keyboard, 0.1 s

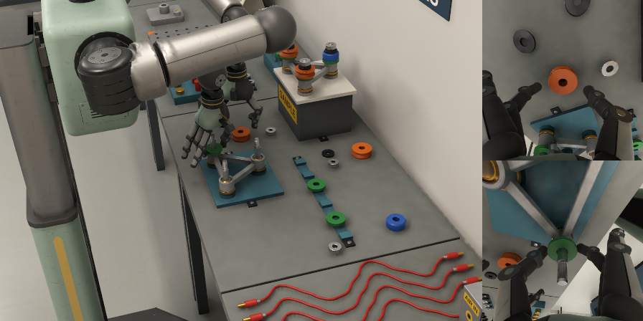R -133 998 1555, -6 99 10, -79 1 -61, 45, tips 0 -33 145, 23 81 145, 0 30 147, -23 79 145. L -62 1015 1710, 0 100 0, 97 0 -24, 68, tips 0 43 145, 23 -102 129, 0 -42 147, -23 -102 129. Base. Camera 1067, -3 56 83, 100 6 0

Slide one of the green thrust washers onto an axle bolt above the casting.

R> r1 z12 thumb 0 -4 0 middle 0 5 0 ring 0 7 -4
